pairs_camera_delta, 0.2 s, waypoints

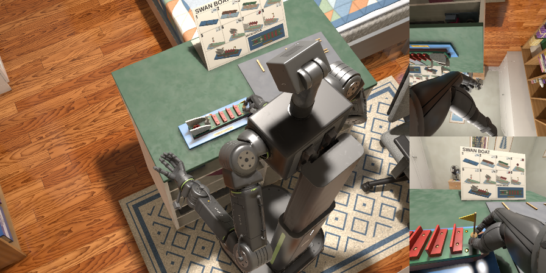R 171 -124 2080, -57 31 76, 3 -91 40, 2, tips 15 30 104, 14 50 105, 6 38 53, -9 36 47, -18 35 43. L -166 98 1775, -86 -51 -3, -14 29 -94, 81, tips 13 10 103, 18 -89 104, 3 -90 105, -11 -90 102, -24 -88 86. Base. Camera 1866, -3 -44 -90

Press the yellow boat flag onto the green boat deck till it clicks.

R: position x=-1 y=-3 z=-3 rotation rx=-0.1 ry=+0.2 rz=+0.0 grip=-2 thumb thumb_x=-1 thumb_y=+11 thumb_z=-3 index index_x=+2 index_y=-12 index_z=-4 middle middle_x=+0 middle_y=+0 middle_z=+0 ring ring_x=+0 ring_y=-1 ring_z=+0 little little_x=+0 little_y=+0 little_z=+0 | L: position x=-1 y=-1 z=-3 rotation rx=-0.1 ry=+0.0 rz=+0.0 thumb thumb_x=+0 thumb_y=+0 thumb_z=+0 index index_x=+0 index_y=+0 index_z=+0 middle middle_x=+0 middle_y=+0 middle_z=+0 little little_x=+0 little_y=+0 little_z=+0 | base forward=+0 left=+0 turn_left=+0.0
